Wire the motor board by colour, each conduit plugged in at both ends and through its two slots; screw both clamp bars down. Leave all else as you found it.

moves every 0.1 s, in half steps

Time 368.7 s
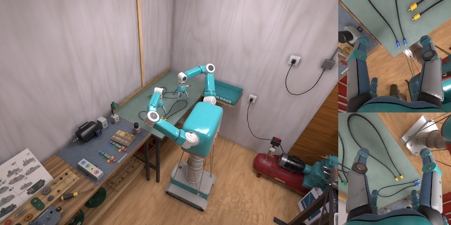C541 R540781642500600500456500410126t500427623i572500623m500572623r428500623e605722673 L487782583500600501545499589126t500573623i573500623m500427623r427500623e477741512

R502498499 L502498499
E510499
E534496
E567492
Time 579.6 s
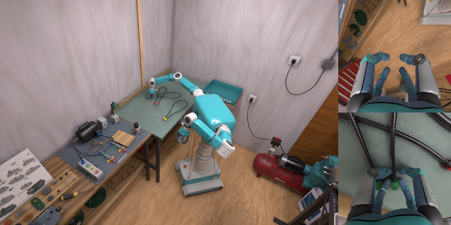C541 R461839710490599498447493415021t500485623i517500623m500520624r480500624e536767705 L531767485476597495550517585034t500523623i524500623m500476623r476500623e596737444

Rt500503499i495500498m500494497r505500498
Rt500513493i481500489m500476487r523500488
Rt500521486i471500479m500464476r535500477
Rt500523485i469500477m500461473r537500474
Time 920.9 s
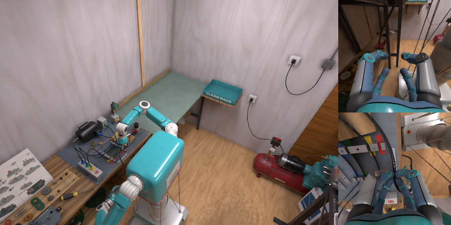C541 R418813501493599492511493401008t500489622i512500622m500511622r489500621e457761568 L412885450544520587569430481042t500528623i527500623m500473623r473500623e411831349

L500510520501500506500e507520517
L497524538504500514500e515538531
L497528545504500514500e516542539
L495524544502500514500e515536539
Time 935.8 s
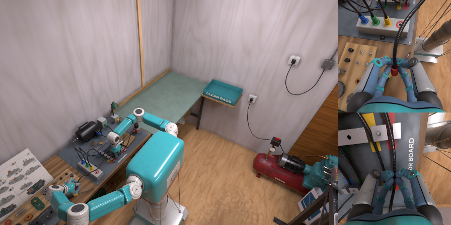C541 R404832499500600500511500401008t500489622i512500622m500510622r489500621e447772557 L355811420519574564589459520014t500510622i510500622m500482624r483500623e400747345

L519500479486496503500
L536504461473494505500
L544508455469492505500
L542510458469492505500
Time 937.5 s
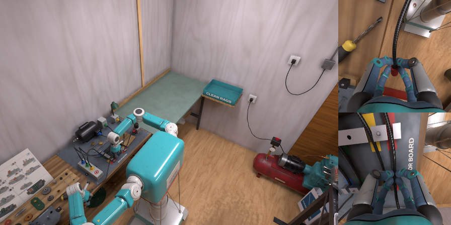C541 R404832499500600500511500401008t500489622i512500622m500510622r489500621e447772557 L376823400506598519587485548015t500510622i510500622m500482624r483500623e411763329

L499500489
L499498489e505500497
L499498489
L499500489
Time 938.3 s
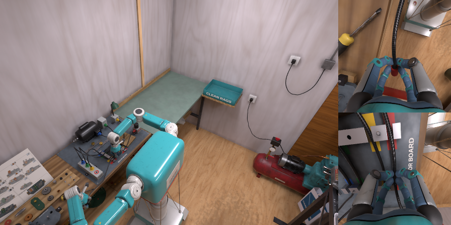C541 R404832499500600500511500401008t500489622i512500622m500510622r489500621e447772557 L375824396506598520587485548015t500510622i510500622m500482624r483500623e414765326

L497500490
L497500490
L499500489
L499498489
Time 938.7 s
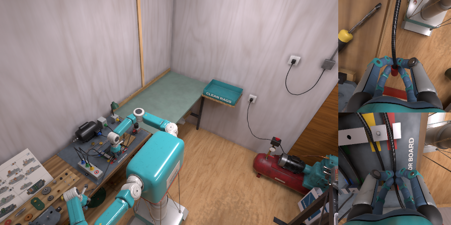C541 R404832499500600500511500401008t500489622i512500622m500510622r489500621e447772557 L374824394506598520587485548015t500510622i510500622m500482624r483500623e415767325

L499498489
L499500489
L499500489
L499500489
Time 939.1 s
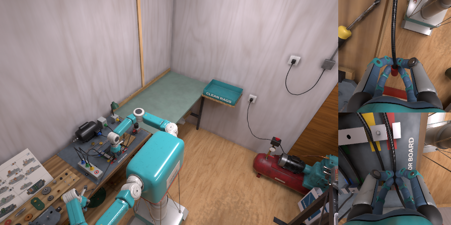C541 R404832499500600500511500401008t500489622i512500622m500511622r489500621e447772557 L374825392506598520587485548015t500510622i510500622m500482624r483500623e416768325

L501496502
hold
R501498502
hold
hold
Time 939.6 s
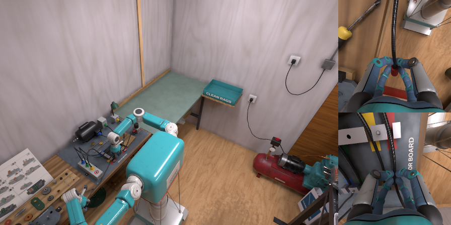C541 R404832499500600500511500401008t500489622i512500622m500511622r489500621e447772557 L374825392506598520587485548015t500510622i510500622m500482624r483500623e416768325

hold
R503498501494498505500 L502500499
R504496503487494509500 L501504497
R503496505483492511500 L501506497
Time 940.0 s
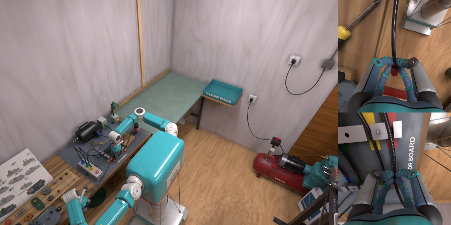C541 R404832499496600495513496401008t500489622i512500622m500511622r489500621e449773559 L374826392506598520587485548015t500510622i510500622m500482624r483500623e416768325

R502498504484494513500 L501506497
R502498504484494513500 L501506497
R502498504483492511500 L501504497
R504498503485494510500 L501504497
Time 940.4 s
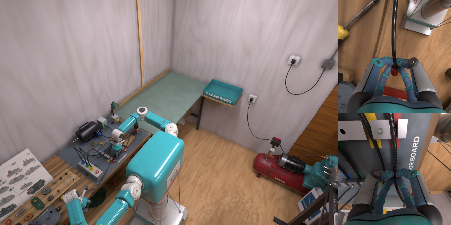C541 R404832499487597481520484403008t500489622i512500622m500511622r489500621e454776566 L374827392506598520587485548015t500510622i510500622m500482624r483500623e416768325

R504496503488496511500 L501504497
R502496504490496507500
R501498502
hold
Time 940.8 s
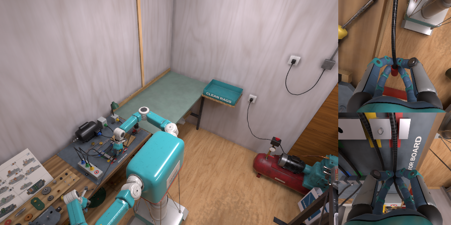C541 R404832499484596475522479405008t500489622i511500622m500511622r489500621e456779570 L374828392506598520586485548015t500510622i510500622m500482624r483500623e416768325

R501498502 L499498498
hold
hold
R500498500510504493500
R500500500520508486500 L502498499
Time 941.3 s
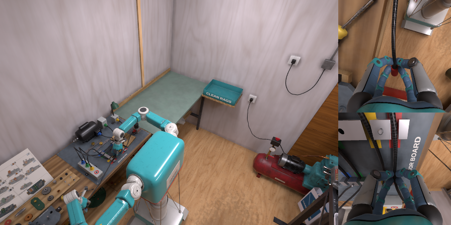C541 R404832499487597480520483403008t500489622i511500622m500511622r489500621e455778568 L374828392506598519586485548015t500510622i510500622m500482624r483500623e416768325

R501500497523510484500 L501500497
R499500498523510484500 L502500499
R499502498521508485500 L500500500
R502504499519508488500 L500502500
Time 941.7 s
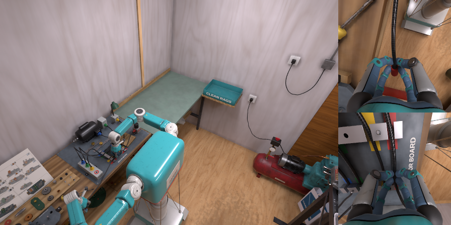C541 R404833499498600497512497401008t500489622i511500622m500511622r489500621e449774559 L374829392506598520586485548015t500510622i510500622m500482624r483500623e416768325

R500504500515506490500
R500504500512504492500 L502500499
R503506501506502495500 L501502497
R503506501504502498500 L501504497
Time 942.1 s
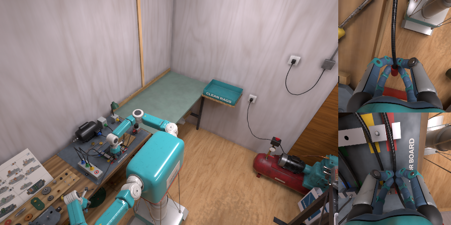C541 R404835499503600504510503401008t500489622i511500622m500511622r489500621e446773554 L374830392506598520586485548015t500510622i510500622m500482624r483500623e416768325

R501508502 L502504499
R501508502502500499500 L500504500
R503508501 L500504500
R503508501 L501504497
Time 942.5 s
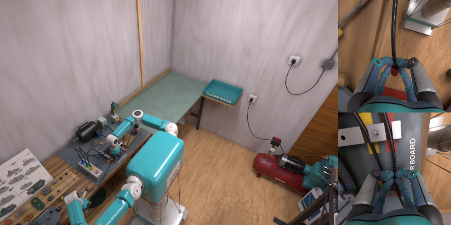C541 R404837499504600505509504401008t500489622i511500622m500511622r489500621e446774554 L374832392506598520586485548015t500510622i510500622m500482624r483500623e415768325

hold
L502498499
hold
hold
R499500503502502499500 L499498498
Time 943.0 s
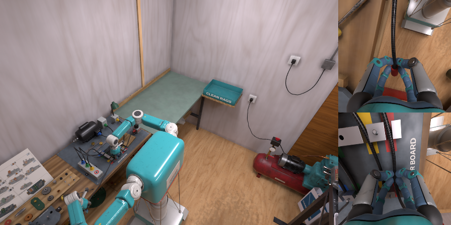C541 R404837499504600505509504401008t500489622i511500622m500511622r489500621e445775554 L374832392506598520586485548015t500510622i510500622m500482624r483500623e415768325

R497500504504502498500 L499500498
R497500504504500495500 L500500500
R499500503506500495500 L502500499
R501498502508500494500 L501502497
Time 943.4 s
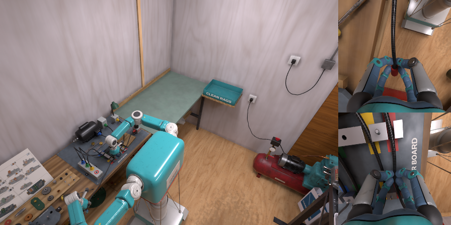C541 R403838499506599508509507401008t500489622i511500622m500511622r489500621e444774551 L374833392506598520586485548015t500510622i510500622m500482624r483500623e415768325

R501498502508500494500 L501502497
R499500503508500494500 L501502497
R501500502508500494500
R501498502506500495500
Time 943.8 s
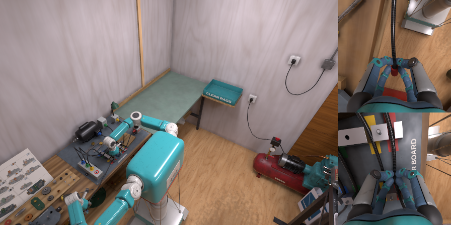C541 R403838499511598514510513401008t500489622i511500622m500511622r489500621e443774548 L374834392506598520586485548015t500510622i510500622m500482624r483500623e415768325

R501498502505500497500 L499498498
hold
hold
hold
L502490504504500500500
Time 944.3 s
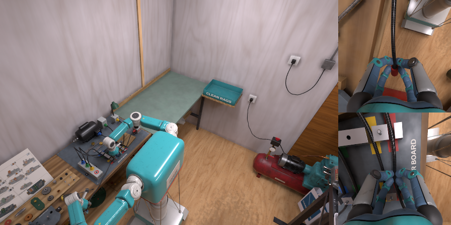C541 R403837499512598515510514401008t500489622i511500622m500511622r489500621e442774546 L374834392506598520586485548014t500510622i510500622m500482624r483500623e415767325

L500482509510500497500
L499478512514500497500
L500476513514498497500
R501500502 L501474515514498497500
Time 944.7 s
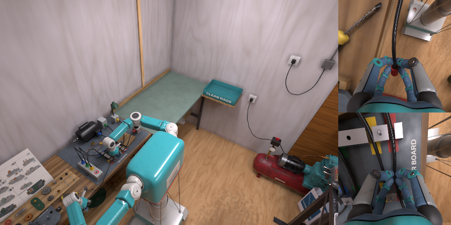C541 R403838499512598515510514402008t500489622i511500622m500511622r489500621e442774546 L374831394507596528586480547015t500510622i510500622m500482624r483500623e416770324

L502474517516498496500
L502474517516498496500
L501476515514500497500
L501484511508500498500
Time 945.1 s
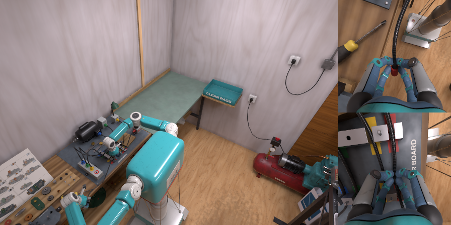C541 R403838499512598515510514402008t500489622i511500622m500511622r489500621e442774546 L374825398509592539585472545015t500510622i510500622m500482624r483500623e417773323

L500490504504500498500
hold
hold
hold
L501480524516498496500e498500501
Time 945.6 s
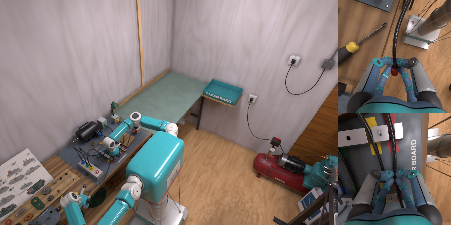C541 R403838499512598515510514401008t500489622i511500622m500511622r489500621e442774546 L374824399510591540585471545015t500510622i510500622m500482624r483500623e417773324

L500460547530496493500e495502503
L499454555535496493500e493504504
L500456556537498493500
L498460557534498492500
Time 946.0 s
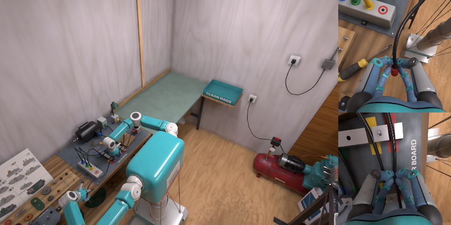C541 R403838499512598515510514401008t500489622i511500622m500511622r489500621e442774546 L374815411514578561582456537015t500510622i510500622m500482624r483500623e415773324

L497462560534496492500
L496464563532496493500
L497468564533498494500
L497472564530498493500
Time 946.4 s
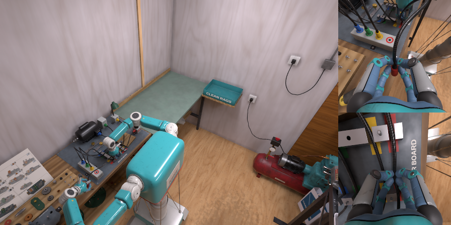C541 R403838499512598515510514402008t500489622i511500622m500511622r489500621e442774546 L373808423516562577578445528014t500510622i510500622m500482624r483500623e410773327

L499476564530498493500
L501480564529498494500
L503486563526496493500
L504492561522496495500
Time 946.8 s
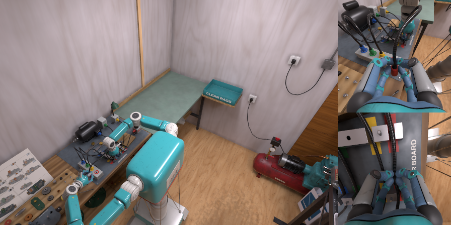C541 R403838499512598515510514402008t500489622i511500622m500511622r489500621e442774546 L373803439517541590575435515014t500510622i510500622m500482624r483500623e404780331

L506494560522498495500
L505496558522498495500
L505498554519498497500
L506498533511498499500
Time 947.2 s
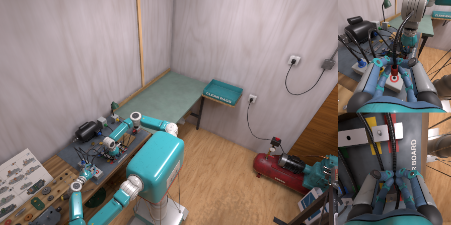C541 R403838499512598515510514402008t500489622i511500622m500511622r489500621e442774546 L374803452517526595572431506014t500510622i510500622m500482624r483500623e397792337

L504498512504500498500
L501498502502500499500
hold
hold
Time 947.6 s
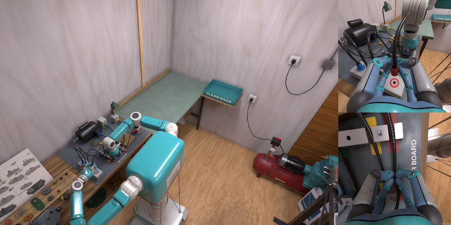C541 R403838499512598515510514402008t500489622i511500622m500511622r489500621e442774546 L374803454517524596572431505014t500510622i510500622m500482624r483500623e397794338

hold
L500520500
L501540502499500498500
L501544502
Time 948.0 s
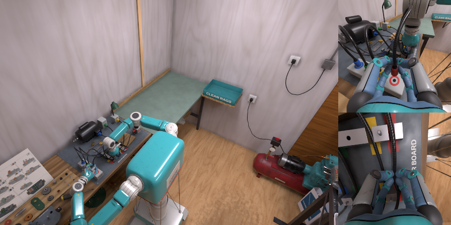C541 R403838499512598515510514402008t500489622i511500622m500511622r489500621e442774546 L374809454517524595571430505014t500510622i510500622m500482624r483500623e397797338

L499536503e502516504
L500528500e503510501
L502520499e503510501
L502514499e503510501
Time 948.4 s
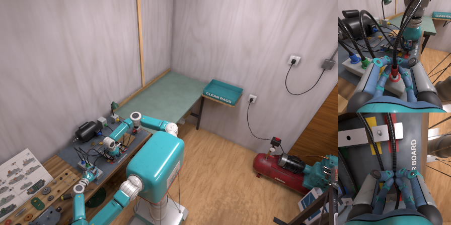C541 R403838499512598515510514402008t500489622i511500622m500511622r489500621e442774546 L374814455517524595571430505014t500510622i510500622m500482624r483500623e398800339

L500506500e501506502
Le500502500
Re499496498
hold
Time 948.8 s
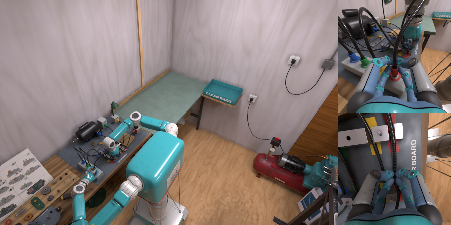C541 R403838499512598515510514402008t500489622i511500622m500511622r489500621e442773546 L374816455517524595571430505014t500510622i510500622m500482624r483500623e398801339

hold
hold
L500502500
L500506500
L502508499
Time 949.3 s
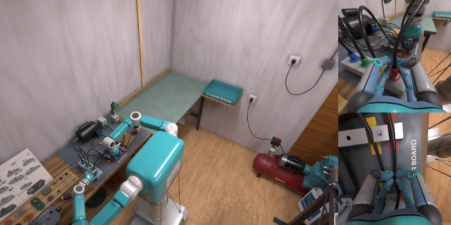C541 R403838499512598515510514402008t500489622i511500622m500511622r489500621e442773546 L374816455517524595571430505014t500510622i510500622m500482624r483500623e398801339

L502508499
L500510500
L500512500
L500516500
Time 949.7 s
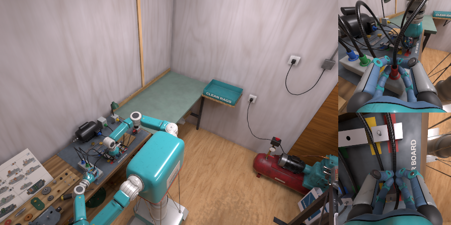C541 R404838499512598515510514402008t500489622i511500622m500511622r489500621e442773546 L374818455517524595571430505014t500510622i510500622m500483624r483500623e398803339

L500514500
L500516500
L500516500
L500512500
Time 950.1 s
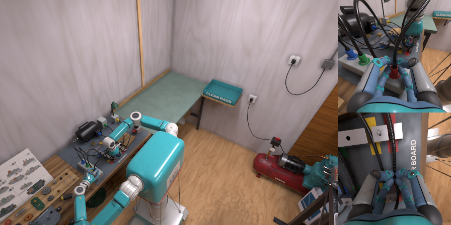C541 R404838499512598515510514402008t500489622i511500622m500511622r489500621e442773546 L374820455517524596572430504014t500510622i510500622m500483624r483500623e399804340

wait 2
L498510501
L497508499i471500477m500536474r535500475
L499506498t500485490i479500485m500528482r527500483
L498504496t500501497i498500496m500509494r509500494
L497500486t500512500i512500501m500495499r496500499
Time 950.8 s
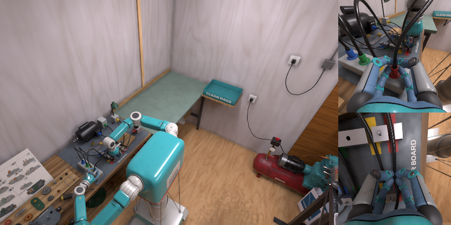C541 R404838499512598515510514401008t500489622i511500622m500511622r489500621e442773546 L374819454517524596571430504016t500511622i511500621m500482624r481500623e399804339

L494496474t500514501i515500502m500493499r494500500
L493486463t500514502i515500502r494500500
L495472464t500507501i508500501
L497464468t500501500i502500500m500498500r498500500
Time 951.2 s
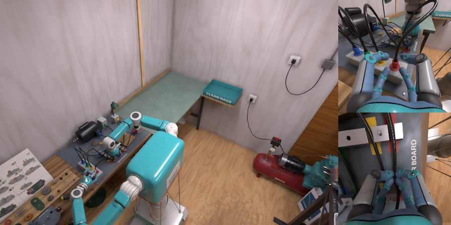C541 R403838499512598515510514402008t500489622i511500622m500511622r489500621e442773546 L372816447517524595571430505036t500526623i525500623m500476623r476500623e402801335

L495456469
L495452469r501500500
L497454472i499500500m500501500
L498470483
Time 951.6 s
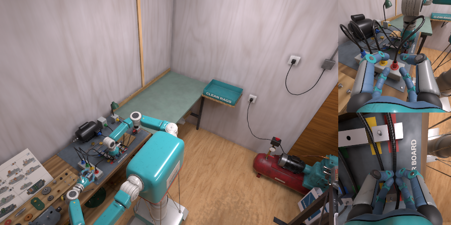C541 R403838499512598515510514402008t500489622i511500622m500511622r489500621e442773546 L371806441517524595571430505035t500524623i524500623m500476623r476500623e405794331

L498486492
hold
hold
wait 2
Re499498498 L500500500e500494500
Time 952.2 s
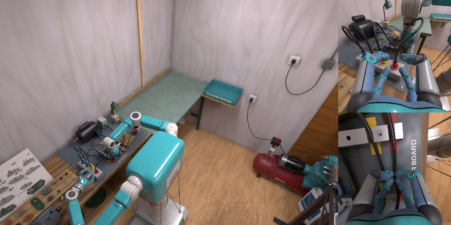C541 R403838499512598515510514402008t500489622i511500622m500511622r489500621e442773546 L371806440517524595571430505034t500524623i524500623m500477623r476500623e405794331

R501500502e501494497 Le501492502
Re501492497
Re500490496 L503500501e503492501
Re502488495 Le504490503
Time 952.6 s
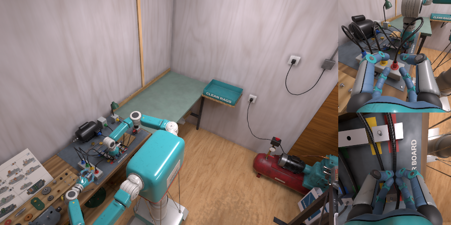C541 R403838500512598515510514402008t500489622i511500622m500511622r489500621e442771546 L371806440517524595571430505034t500524623i524500623m500477623r476500623e406792331

R500502500e501488493 Le506488504
Re501486493 Le506486504
Re501484493 L502500499e506486504
Re501484493 Le506486504
